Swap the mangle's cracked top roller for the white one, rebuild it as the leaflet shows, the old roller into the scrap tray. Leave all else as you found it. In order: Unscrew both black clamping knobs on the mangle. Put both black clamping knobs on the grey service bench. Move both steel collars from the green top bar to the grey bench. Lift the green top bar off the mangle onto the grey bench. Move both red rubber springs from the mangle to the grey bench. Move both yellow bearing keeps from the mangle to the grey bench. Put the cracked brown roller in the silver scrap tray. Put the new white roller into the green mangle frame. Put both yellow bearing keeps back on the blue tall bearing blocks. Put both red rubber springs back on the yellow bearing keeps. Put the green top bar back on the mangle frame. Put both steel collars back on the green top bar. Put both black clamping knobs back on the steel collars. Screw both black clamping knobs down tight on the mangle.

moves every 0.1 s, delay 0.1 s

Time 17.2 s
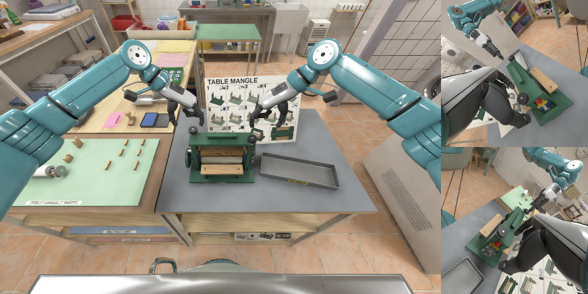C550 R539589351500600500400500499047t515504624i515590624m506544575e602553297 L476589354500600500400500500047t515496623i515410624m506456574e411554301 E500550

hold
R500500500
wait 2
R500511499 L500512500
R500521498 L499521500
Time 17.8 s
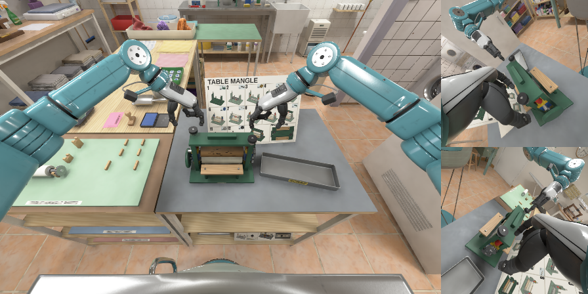C550 R539590351500600500400500499047t515504624i515590624m506544575e602554297 L476590354500600500400500500047t515496623i515410624m506456574e411555301 E500550

R497518495 L495518504
R494509491 L489508508
R493503487 L485503509
R494501484 L482501508
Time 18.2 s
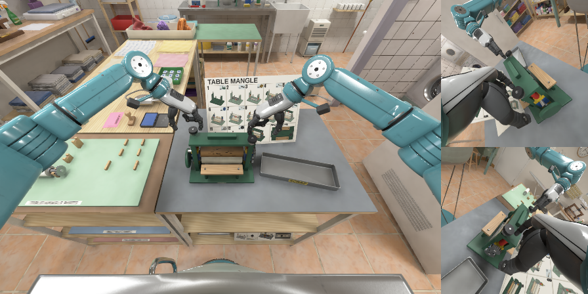C550 R538596348500600500400500499047t515504624i515590624m506544575e603557295 L473596356500600500400500500048t515496623i515410624m506456574e412557300 E500550

R497500482e510498493 L481500504i500503500
R500499481i503496501 L482499499i500507501
R507499483 L485499492i502509501
R513500487i503491502 L489500486i503509501
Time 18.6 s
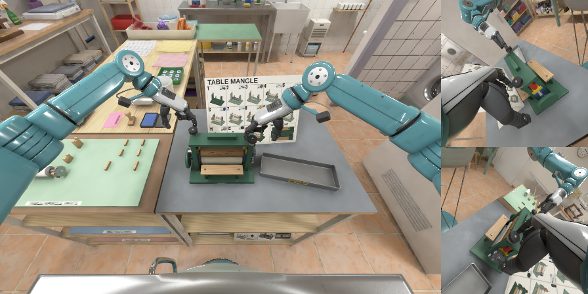C550 R537596342500600500400500499050t515504624i514596623m506544575e608557292 L466596358501600500400501500049t516496623i512407623m506456574e409557299 E500550

R517500495i501489501 L496501482t499500500i504507501
R518500502i500488501 L503500482
R515500509t499500500 L509500487i502499501
R511500515i498493500 L512501492i500496500
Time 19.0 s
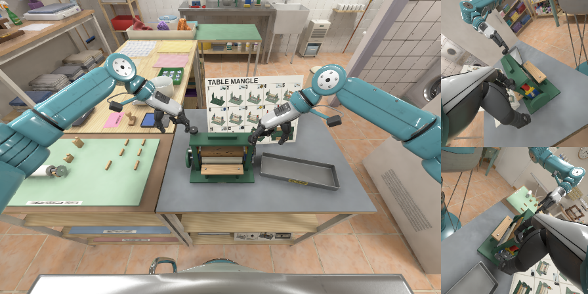C550 R543596340500600500400500498046t515504624i517587624m506544575e611557290 L465596352500600500400500500044t515496623i516416624m506456574e404558296 E500550

R503499516i498500500 L515501498t501500500i500493500
R497499515i499503500 L515499504i498492499
R492500512t501500500i499506500 L513499511i497490499
R487501509i499508500 L509499516i497490499
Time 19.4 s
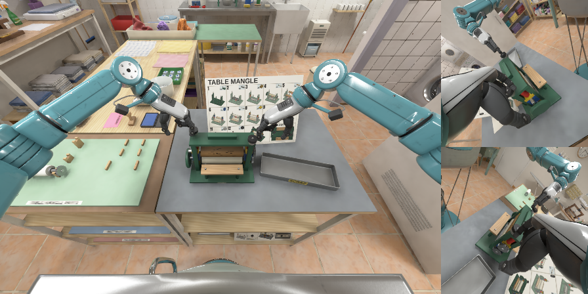C550 R544596346500600500400500499043t514504623i515582625m506544575e607556293 L470596351500600499400500501045t515496623i518416625m506456574e407559298 E500550

R484501503i500510499 L501499520i497493499
R482501496i500512499 L494500517i497499499
R484501487i501513499 L488499511i498502500
R490500481i502512499 L485499505i498505500
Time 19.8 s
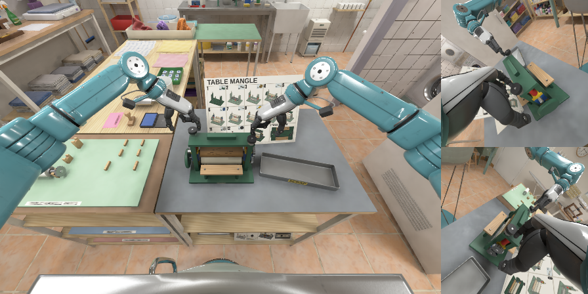C550 R538596347500600500400500500046t515505624i512587624m506544575e604557294 L470596357500600499400500501051t516496623i514404623m506456574e411557300 E500550

R499500480i504505500 L485499498i500506501
R507500484i504499500 L485500493t499500500i501509501
R512500490i502496501 L489500487i503510502e483499492
R514500494i501493501e512496492 L495500482t499500500i504509501
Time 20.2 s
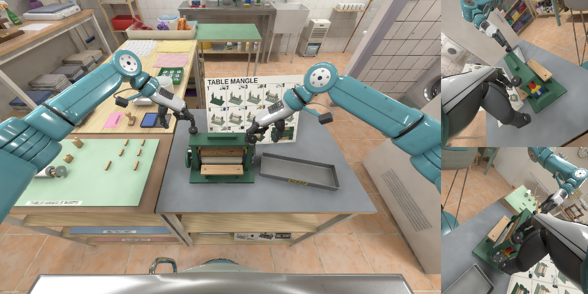C550 R538596340500600500400500499052t515504624i516599623m506544575e609557291 L464596357500600501400501499049t515496623i512407623m506456574e406557298 E500550

R516499500t499500500i499491501 L503501480t499500500i504505501
R516499507i499489501 L509500485
R512500514i499488501 L513501492i501498500
R505500519i497491501 L515501498t501500500i500497500
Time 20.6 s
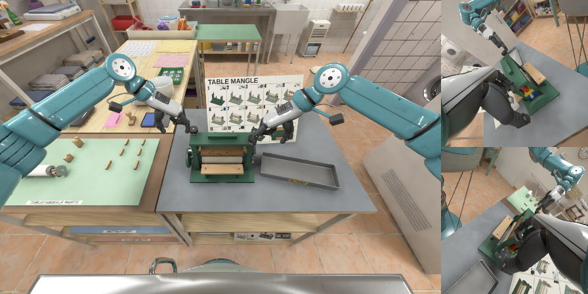C550 R544596341500600499400500498048t514504624i519592624m506544575e610556291 L466595351500600500400500500044t514496623i516417624m506456574e403558296 E500550

R497500519i496496500 L516501504500500500500i500493500
R491500514i497500500 L514500510i499490500
R486500509i497505500 L509500516i498489500
R484501503t501500500i498507500 L502500520i496491499
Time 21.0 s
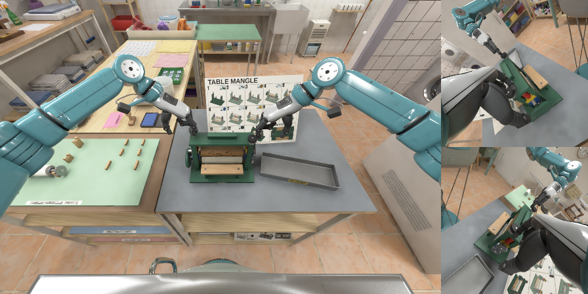C550 R542595347500600500400500499043t514504624i515580624m506544575e606556294 L471596352500600500400500501046t515495623i519412625m506456574e408558299 E500550

R483501496i499510500 L494500518i495498499
R484501488i500512500 L488500513i496502500
R490501482i501513500 L484500505i498504500
R496501477i502510499 L484499498i499506501
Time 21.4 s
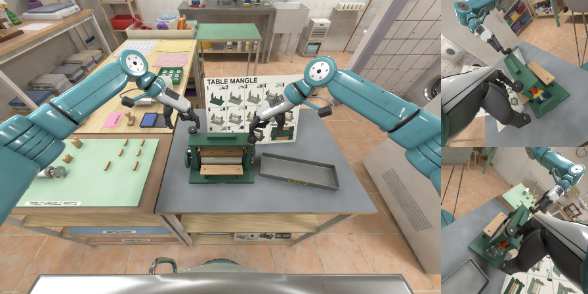C550 R537595346500600500400500501047t515504624i512590624m506544575e605556293 L469596358500600500400500500050t515495623i514405623m506456574e410556299 E500550

R506500481i504501500 L486498491i501507501
R512500487i504497500 L490499487t499500500i503508501
R515500494i503493501 L497500483i503506500
R517500500i502490501 L503500482i503501500
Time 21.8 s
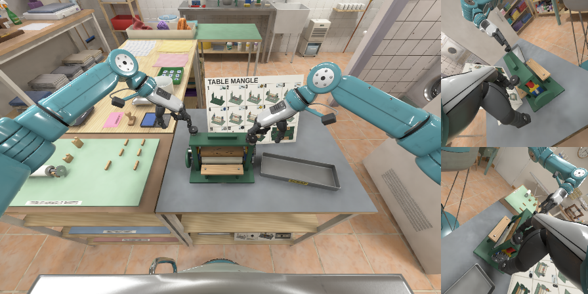C550 R539596340500600500400500499052t515504624i516599623m506544575e610557290 L464595355500600500400500499046t515495623i513413624m506456574e405557297 E500550

R516500508t499500500i500489501 L509500486i502499500
R512500515i499488501 L513501492i502497500
R504500518i497491501 L516501499t501500500i501495500
R497500518i495497500 L517501504i500492500
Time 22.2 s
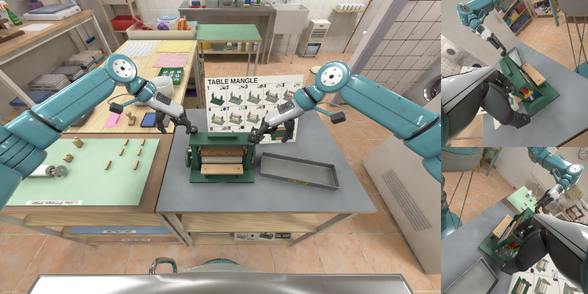C550 R544595343500600500400500498045t514504624i519586624m506544575e609556291 L467595350500600500400500500043t514496623i517418624m506456574e404558297 E500550

R491501513i497501500 L513501511i498490500
R487501509i497505500 L508500516i498491500
R484501503t501500500i498507500 L501500519i496494499
R483501496i499510500 L494500517
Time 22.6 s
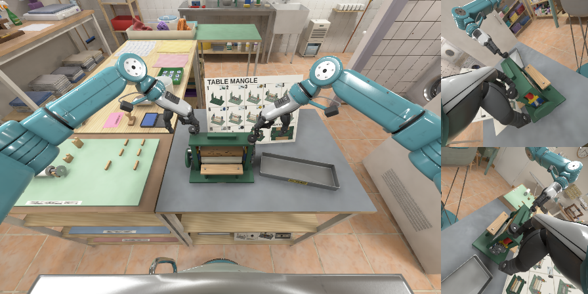C550 R541595348500600500400500499042t514504624i515580624m506544575e604556294 L472595354500600500400500501049t515495623i518406624m506456574e410558300 E500550

R485501488i500512500e502498499 L488499512i497503500
R489500482i501513500 L485499506i498505500
R496500477i503509499 L484499498i499506501
R506500481i504501500 L485499492i501507501e486498493
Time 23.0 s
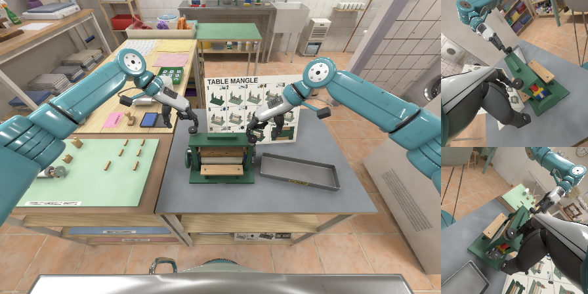C550 R536595344500600500400500500050t515504624i512595623m506544575e607556293 L468595358500600500400500500050t515495624i513404623m506456574e410557299 E500550

R513500488i504497500 L490500487t499500500i503508501
R515500495i502494501 L496501483i504507501
R516500501i501491501 L503501482
R516500507t499500500i499489501 L509500486i502499500
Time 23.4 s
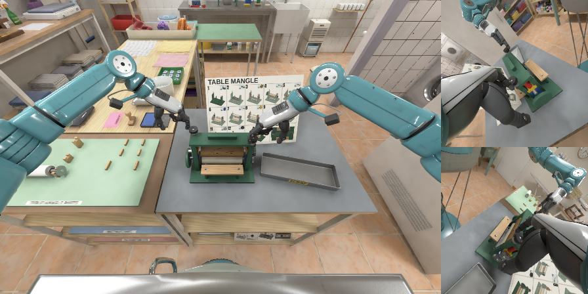C550 R541595340500600500400500499052t515504624i517599623m506544575e611556290 L464595354500600500400500499045t514496623i515415624m506456574e404557296 E500550

R512501514t500500499i499488501 L514500492i501497500
R506500519i496490501 L516501498t501500500i500496500
R498500519i495495500 L516500505i500492500
R491500514t499500501i496500500 L513500511i498491500
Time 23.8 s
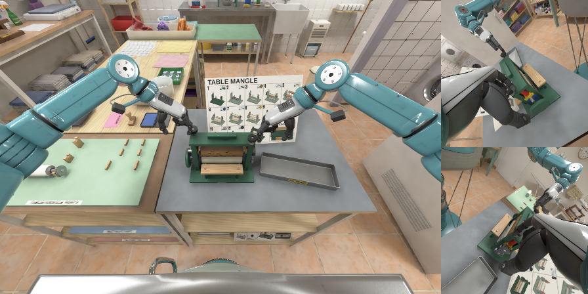C550 R544595345500600500400500498044t515505623i517584624m506544575e608556292 L469595350500600500400500500044t515496623i518418624m506456574e405558297 E500550

R486500509t500500501i498504500 L508500516i498491500
R485501504i498506500 L502500519i496494499
R488501500t501500500i499509500 L499500513
R493501498i500512500 L498500505i496503500
